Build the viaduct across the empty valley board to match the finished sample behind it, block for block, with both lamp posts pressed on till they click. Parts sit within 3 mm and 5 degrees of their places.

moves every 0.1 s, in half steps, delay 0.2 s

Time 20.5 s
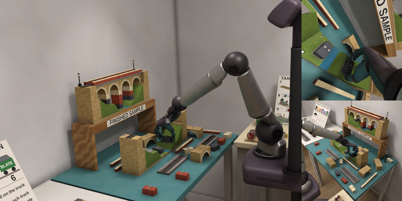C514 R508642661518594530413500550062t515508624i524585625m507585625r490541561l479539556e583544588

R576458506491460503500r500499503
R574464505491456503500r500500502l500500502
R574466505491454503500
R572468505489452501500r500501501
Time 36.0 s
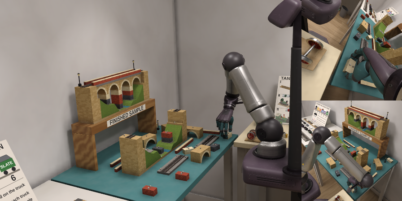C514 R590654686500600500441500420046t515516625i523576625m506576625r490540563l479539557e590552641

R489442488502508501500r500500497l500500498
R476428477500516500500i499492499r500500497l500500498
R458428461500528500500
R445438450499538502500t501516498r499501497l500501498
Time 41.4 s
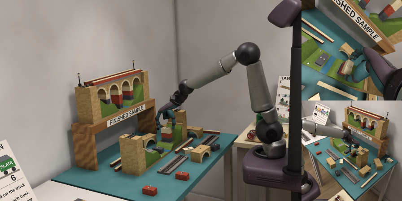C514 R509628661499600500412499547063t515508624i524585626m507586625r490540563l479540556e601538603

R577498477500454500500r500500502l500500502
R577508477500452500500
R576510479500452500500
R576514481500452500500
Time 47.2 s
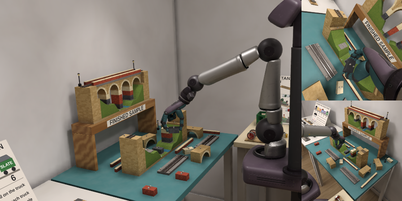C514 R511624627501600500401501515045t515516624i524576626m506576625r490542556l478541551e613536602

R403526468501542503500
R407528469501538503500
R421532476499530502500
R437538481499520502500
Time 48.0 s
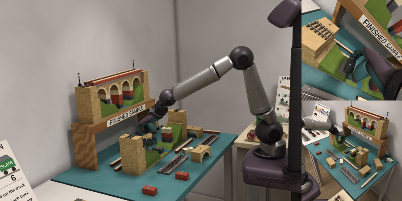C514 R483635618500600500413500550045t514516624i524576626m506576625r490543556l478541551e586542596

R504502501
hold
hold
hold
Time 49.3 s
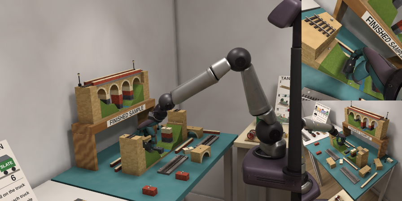C514 R483638618500600500414500550045t514516624i524576626m506576625r490543556l478541551e585543596

R501508503
R501510503
R502510501
R504508501
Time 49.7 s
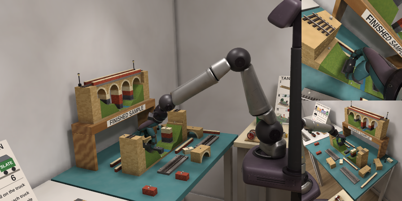C514 R483639618500600499414500552045t514516624i524576626m506576625r490543556l478541551e584543596

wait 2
Rt501512498i499493499m500494499
R502498501t500505500i500498500m500498500
Rt500499500i500501500m500501500
Rt500497500i500503500m500503500
Rt500496500i500505500m500505500
R502494501t500493500i500508500m500507500r500498503l500499503
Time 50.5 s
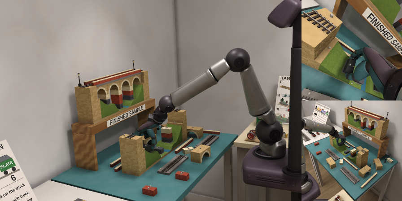C514 R483640618500600499414500552048t514514625i524577626m506577625r490543556l478541551e584543595

R501478503t500496500i500506500r500498506
R504460501t501497500i500505500m500504500r500499505l501497504
R516444484i500502500r500500503l501499505
R531438462r500500502
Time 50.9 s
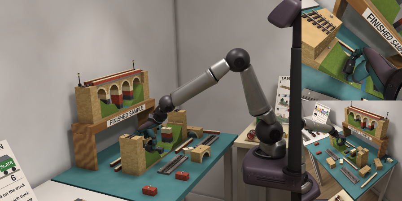C514 R483638619500600499414500552061t514508625i524584626m506584625r490541560l478540554e585543596

R551438435m500501500r500500502
R565444418r500500502l500500502
R576456405500498500500r500500502
R582470399r500500502
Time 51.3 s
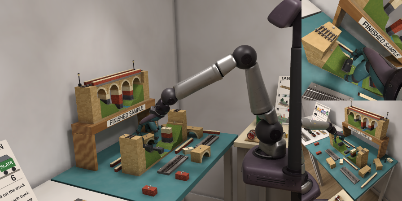C514 R488628611499600499414500552063t515508625i524586626m506586625r490541563l479539558e596539595

R583494395501498498500
R582520397r500500501
R579546402
R574564409501500498500
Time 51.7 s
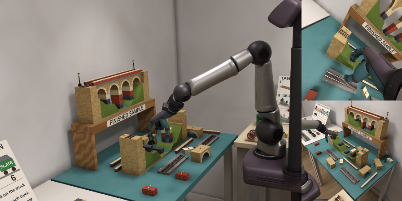C514 R502624594499600499414500551063t515507625i524586626m506586625r490541565l478539560e608537595

R567570419
R557570428
R546564444
R535560457500498500500
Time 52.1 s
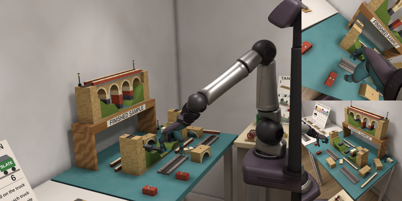C514 R514635578500600500414500551063t515507625i524586626m506586625r490541565l478539560e609537594

R523552474
R513542487
R505526497
R502512501
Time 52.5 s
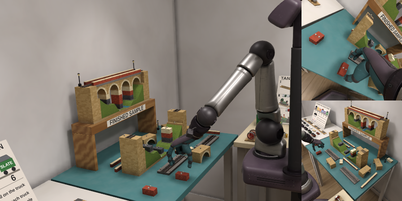C514 R519645571500600500414500550063t515507625i524586626m506586625r490541565l478539560e606537590

hold
hold
hold
R502510501
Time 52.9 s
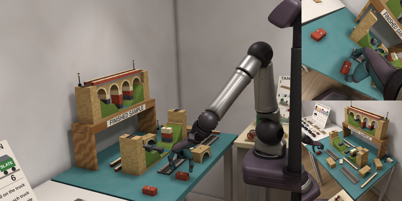C514 R520648571500600500414500550063t515507625i524586626m506586625r490541565l478539560e605538590

R502520501
R502528501
R502530501t500504500i500496500m500495500
R502526501
R502522501t500504500i500496500m500495500
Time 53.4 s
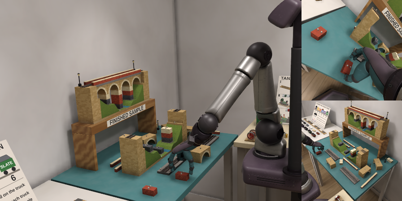C514 R519651571500600500414500550063t515508625i524586626m506586625r490541565l478539560e602538588

Rt500504500i500495500m500495500
Rt500504500i500495500m500495500
Rt500504500i500495500m500495500
Rt500504500i500494500m500495500
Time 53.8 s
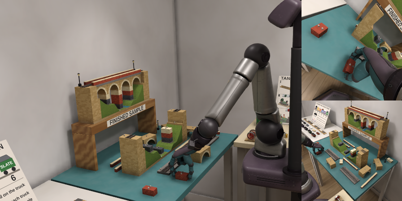C514 R520654571500600500414500550053t515512625i524581626m506580625r490541565l478539560e600539586

Rt500499500i500494500m500500499
Rt500503499i500498499m500499499
Rt500510499i499497499m500497499r500500499l500500498
R502496501t501516498i499495499m500494499r500500497l501500497
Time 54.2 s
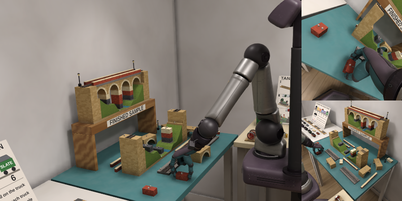C514 R520655571500600500414500550048t515512625i524575626m506576625r490541565l478539560e600539586

R501482503t501515498i499493499m500493499
R500464506t501515498i499492499m500492498r500500497l501501497
R494448525r500500497
R485438546m500492498l500500498
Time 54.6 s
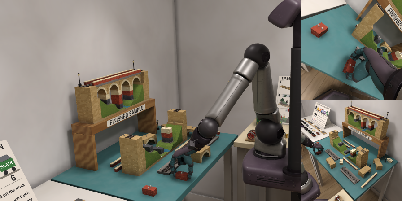C514 R519653571500600500414500550046t515515624i524576625m506576625r490541563l479539557e602539587

R476434574r500500497l500500498
R469430593
R466430604r500501497l500501498
R464432610
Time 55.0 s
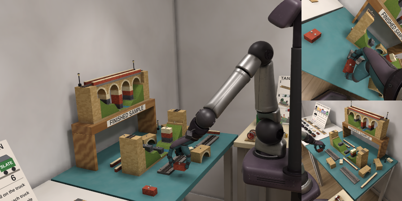C514 R516643579500600500414500550045t515515624i524575625m506575625r490540559l479540554e608537594

R462440616
R461452620r500501499l500501499
R459470625
R458488627502500501500
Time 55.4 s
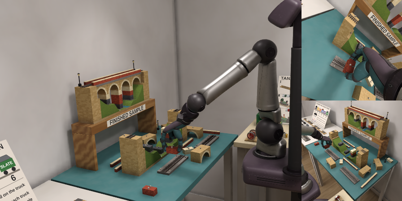C514 R510632598500600500414500550045t515515624i524575625m506575625r490541557l478541552e611536598

R458510627r499501499
R459524623
R464532615
R468534603
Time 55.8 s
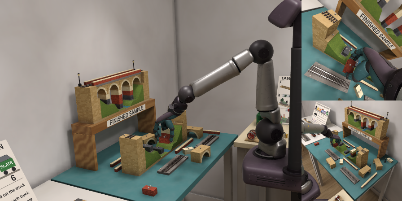C514 R502631619500600500414500550045t515515624i524575625m506575625r490542556l478541551e603537598

R474538584
R481540565
R489542539
R496538520
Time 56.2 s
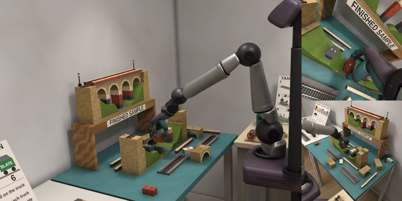C514 R496637636500600500414500550045t515515624i524575625m506575625r490543556l478542551e593540602

R501526504
hold
hold
hold
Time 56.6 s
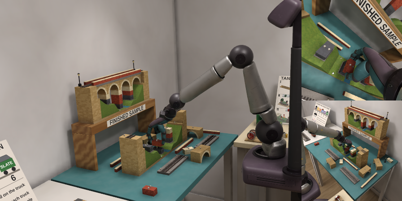C514 R495643640500600500414500550045t515515624i524575625m506575625r490543556l478542551e589541603

hold
R502500501503500499500
R500502500
R500506500503500497500
R502510501503500499500
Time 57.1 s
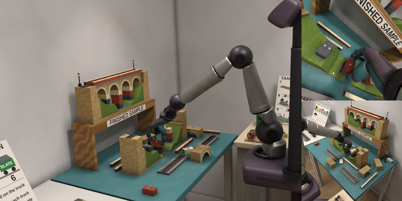C514 R495644640500600501414500550045t515515624i524575625m506575625r490543556l478542551e588541602

R502512501
R504512501
R502508501
hold
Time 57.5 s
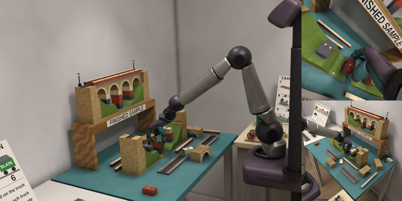C514 R495645640501600502414500550045t515515624i524575625m506575625r490543556l478542551e587542602

hold
Rt501512498i500494499m499493498
R502498501t500505500i500498500m500497500
Rt500499500i500501500m500501500
Rt500497500i500503500m500503500
Rt500496500i500505500m500505500
R504494499t500494500i500508500m500508500r500499504l500499503
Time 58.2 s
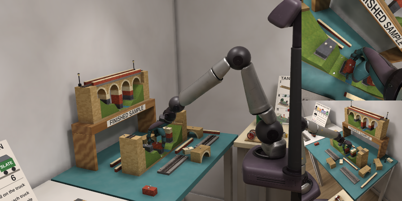C514 R495646640501600502414500550048t515513624i524576626m506576625r490543556l478542551e586542602

R503480499t500497500
R502464501t500507500i500495500m500495500r500498509l501498508
R501442511t500507500i500495500m500495500
R502430526499498502500t500506500i500495500m500495500l501499504
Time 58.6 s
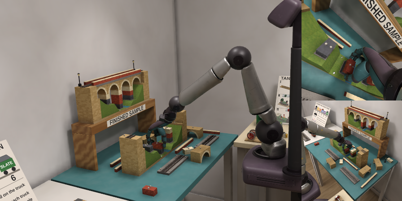C514 R495645640501600502414500550060t515509624i524584626m506584625r490542560l478540554e588541602

R505426556497500503500t500505500i500496500m500496500
R506432584t500502500i500498500m500499500
R507444607496504505500t500507499i499496499m500497499r500500498l500500498
R505460620496508505500t500502500i500498500m500499500r501500500l501500500
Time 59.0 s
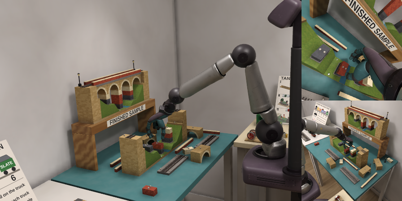C514 R495633645500600502413499550044t515517624i524576626m506576625r490540566l479539560e593540605

R505478626496514507500t500506499i500496499m500496499r500500499l500500499
R502492627496520507500t500498500i500501500m500500501r500500501l500500501
R502504627496528505500
R505512626497536503500
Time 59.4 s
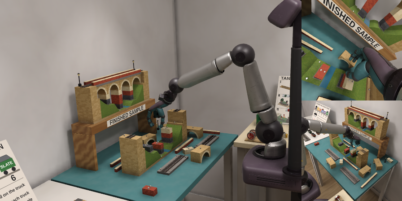C514 R495627663498600500416498554038t515521624i524573625m506574625r490540565l479539559e592541611

R510516623497542503500
R520514618497542503500
R533510610498538506500
R547508602500532506500
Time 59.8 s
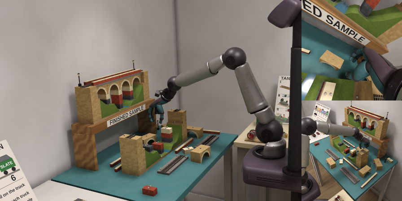C514 R496629687495600497430498571041t515519624i523575625m506575625r490540566l478539560e583546619

R555506596501520509500
R556506592503506511500
R547508600504490514500
R535510606503478516500
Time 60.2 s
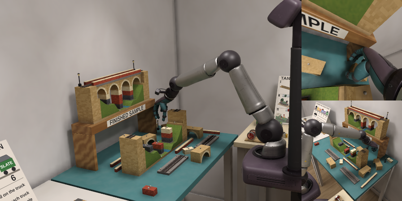C514 R503631705491600498443496582041t515519624i523575625m506575625r490540566l478539560e582548625

R504510615505470516500
R474510616505466516500
R448510613505468516500
R436514605502472513500
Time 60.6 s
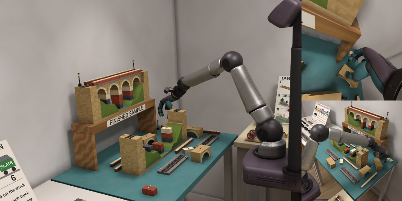C514 R507633723483598498434490574041t515519624i523575625m506575625r490540566l478539560e589554645

R435522594501480509500
R442534580503486505500
R452546558503490503500
R465552537501494503500
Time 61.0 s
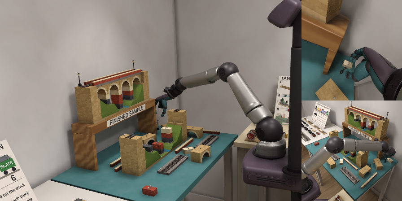C514 R497635742477597496424484563041t515519624i523575625m506575625r490540566l478539560e584573663

R479548518
R492540506
R498524499
hold
